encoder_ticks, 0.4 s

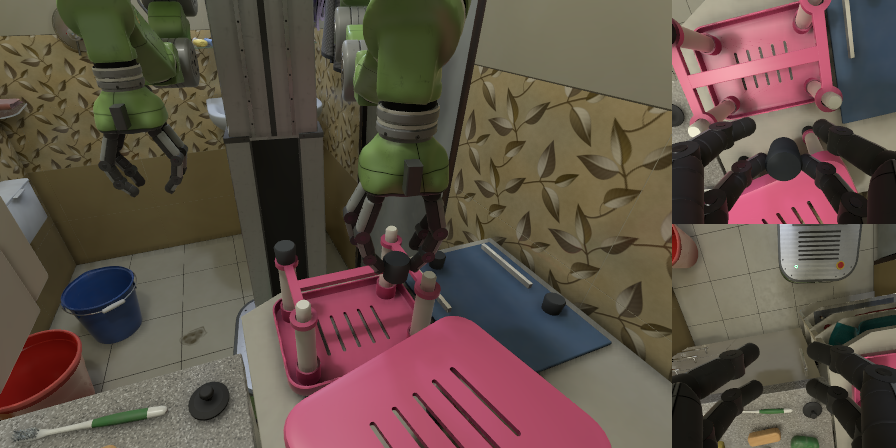R joints 1 -60 89 90 106 164 14, 334 -203 232, 0 0 -100, 0 100 0, 39, tips 18 -28 147, 18 27 146, -18 27 146, -18 -27 146. L joints -8 13 51 50 116 152 28, 575 132 223, 0 1 -100, 11 99 1, 48, tips 18 32 147, 18 -32 147, -18 -20 150, -18 21 150. Torso joints 839. Base. Camera 901 2 487, -82 15 -55, 18 98 -1
2063,1364,3056,3071,3250,3915,2211,39,18,-28,147,18,27,146,-18,27,146,-18,-27,146,1961,2196,2633,2617,3368,3778,2361,48,18,32,147,18,-32,147,-18,-20,150,-18,21,150,839,0,0,2048

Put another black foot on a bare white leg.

2063,1364,3056,3072,3250,3915,2211,40,18,-28,147,18,28,146,-18,28,146,-18,-28,146,1845,2248,2554,2642,3378,3773,2494,47,18,32,147,18,-32,147,-18,-3,145,-18,4,145,839,0,0,2048
